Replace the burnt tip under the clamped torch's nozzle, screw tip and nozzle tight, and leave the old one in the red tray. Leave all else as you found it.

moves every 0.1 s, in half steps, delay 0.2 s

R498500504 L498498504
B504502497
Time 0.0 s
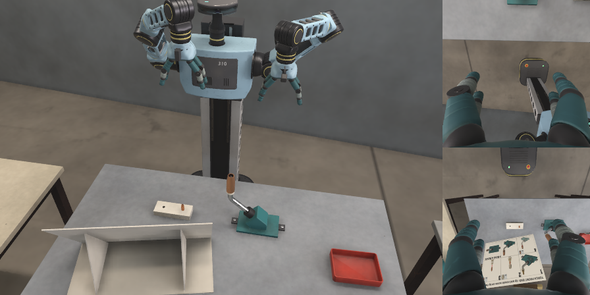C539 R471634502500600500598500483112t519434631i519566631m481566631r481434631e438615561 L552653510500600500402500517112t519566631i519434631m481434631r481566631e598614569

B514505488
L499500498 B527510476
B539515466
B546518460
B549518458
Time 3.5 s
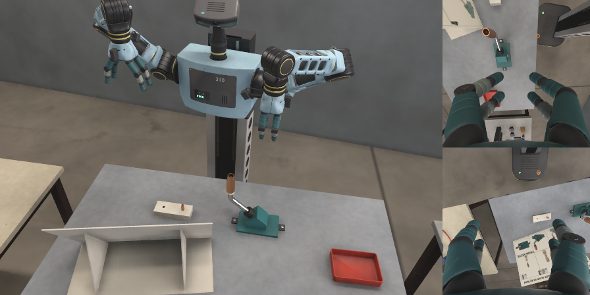C539 R427634502500600500593500464112t519434631i519566631m481566631r481434631e402612567 L537653462500600501525499597041t519529630i519471630m481471630r481529630e593622508

R500498507 L499498506
hold
hold
hold
hold
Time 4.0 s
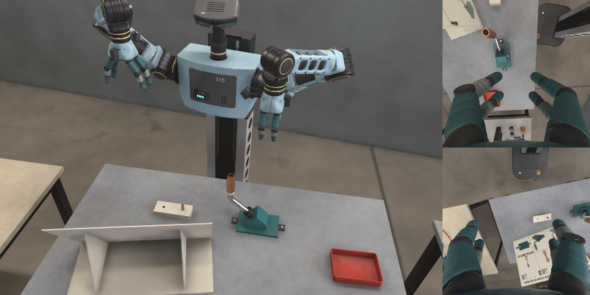C539 R427634503500600500593500464112t519434631i519566631m481566631r481434631e402612567 L537653463500600501525499597044t519530631i519470631m481470631r481530631e593622508

hold
L505494504498498501500
L514490502498496504500
L526482502495494506500e517504517
L538478502494490509500e526506526
L549472504494488512500e533508533
L561468506493484517500e541516537
L566466507493484522500e546524541
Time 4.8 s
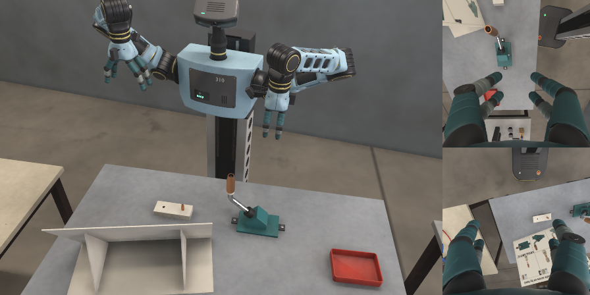C539 R427634502500600500593500464112t519434631i519566631m481566631r481434631e402612567 L540651463497600498522502597044t519530631i519470631m481470631r481530631e596623511

L573468510493484525500e549534541
L575470513492486527500e550544540
L572474515493488532500e549554539
L566480517494490536500e547562533
L558486516493494539500e543572526
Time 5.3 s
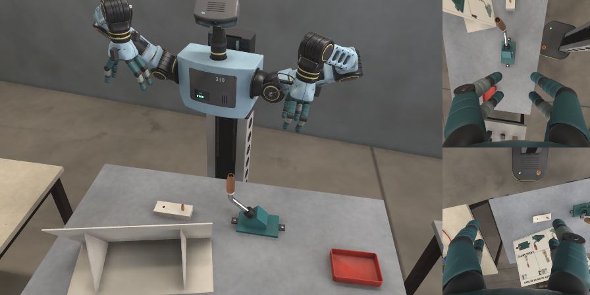C539 R427634503500600500593500464112t519434631i519566631m481566631r481434631e402612567 L554644464481598492510510599044t519530631i519470631m481470631r481530631e606629519

L545490515494500541500e535578512
L529494514494508541500e526580499
L511494512493516539500e516578484
L490492510492522537500e505574469
L470488506491528533500e492566454
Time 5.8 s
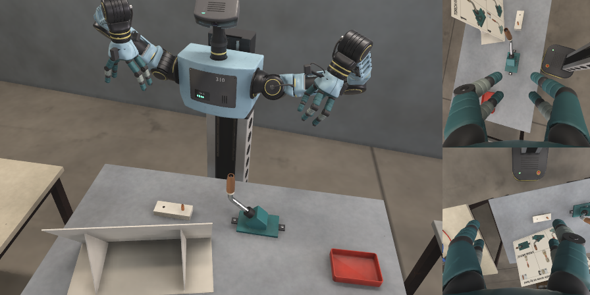C539 R427634503500600500593500464112t519434631i519566631m481566631r481434631e402612567 L566641466453587486503517599044t519530631i519470631m481470631r481530631e615645524

L450492498492532527500e476558438
Re497498500 L425504484495536518500e464544420
Re497500500 L397528465502534506500e448530405
Re499504498 L374552449509532489500e431512399
Re500504497 L360574444512526475500e421496402
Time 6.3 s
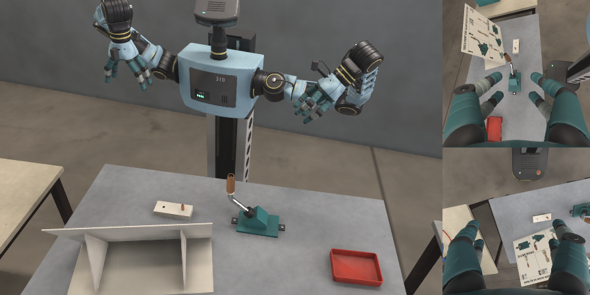C539 R427634503500600500593500464112t519434631i519566631m481566631r481434631e402612567 L559640466432573494517524595044t519530631i519470631m481470631r481530631e613659513

Re500504497 L361584451509522464500e419484413
L367588464503518456500e419474427
L381584474498516452500e420464439
L399578481493514451500e423460449
L415568484488510452500e428458460
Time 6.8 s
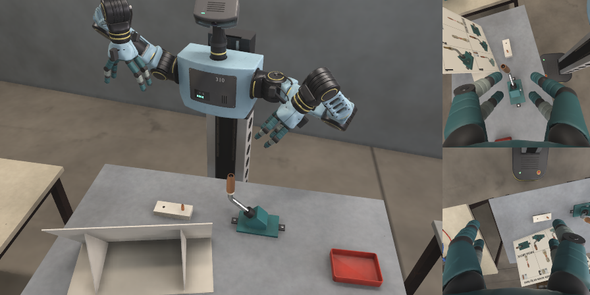C539 R427634502500600500593500464112t519434631i519566631m481566631r481434631e402612567 L531655455447584512540512591044t519530631i519470631m481470631r481530631e597659493

L434560486485508454500e431456468
L449550487484506457500e441458478
L465542488484506463500e447460484
L476532490484504467500e460466492
L486522490486502473500e467472494
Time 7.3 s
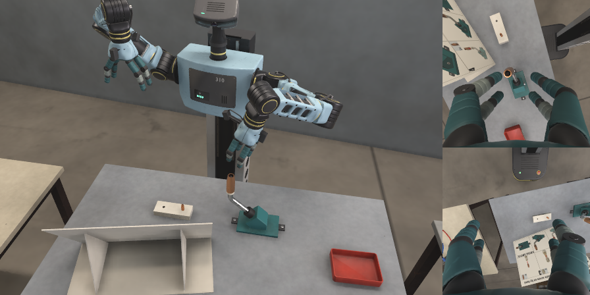C539 R427634502500600500593500464112t519434631i519566631m481566631r481434631e402612567 L514670451480598509550502587044t519530631i519470631m481470631r481530631e582650485

L491514494489500481500e476480497
L495508496492500489500
hold
hold
hold
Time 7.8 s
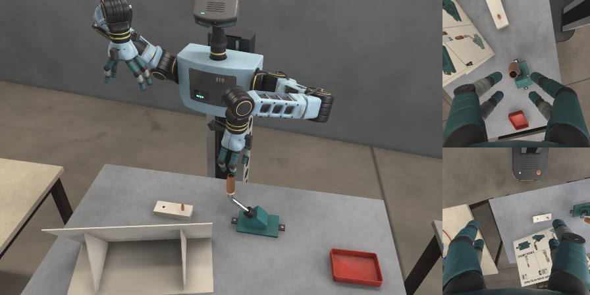C539 R427634503500600500593500464112t519434631i519566631m481566631r481434631e402612567 L511675449499600501552500586044t519530631i519470631m481470631r481530631e575644483

hold
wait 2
R486510515 L505512497500506500500
R468524527 L510526490500512500500
R440544550e448528554 L512538486500516500500
R417558566 L511544488500516500500t500495500i500504500m500504500r500496500
